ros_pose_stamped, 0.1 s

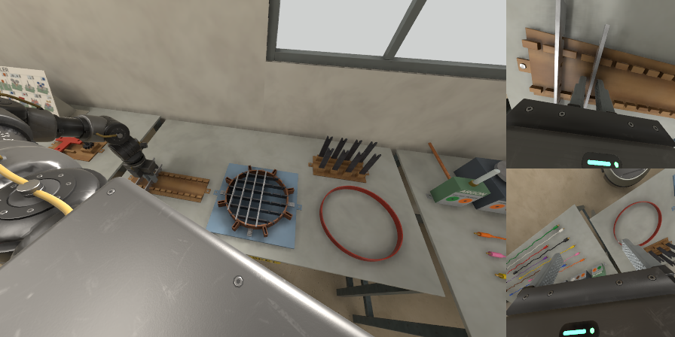R 418 -476 461, 0 0 -100, 0 100 0, 110. L 269 654 25, 1 0 -100, 32 -95 0, 18. Base. Head 30 53. Camera 114 37 693, 52 30 -80, 50 -87 0
right_pose: {position: {x: 0.4176, y: -0.4759, z: 0.4606}, orientation: {x: 0.000, y: 1.000, z: 0.000, w: 0.000}}
right_gripper: {position: 0.1100}
left_pose: {position: {x: 0.2690, y: 0.6538, z: 0.0254}, orientation: {x: -0.986, y: -0.164, z: -0.003, w: 0.000}}
left_gripper: {position: 0.0185}
base: {forward: 0.0000, left: 0.0000, turn_left: 0.000}
head: {pan: 0.524, tilt: 0.925}

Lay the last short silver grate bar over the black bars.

right_pose: {position: {x: 0.4180, y: -0.4760, z: 0.4605}, orientation: {x: 0.000, y: 1.000, z: 0.000, w: 0.000}}
left_pose: {position: {x: 0.2691, y: 0.6538, z: 0.0252}, orientation: {x: -0.986, y: -0.164, z: -0.003, w: 0.000}}
left_gripper: {position: 0.0005}
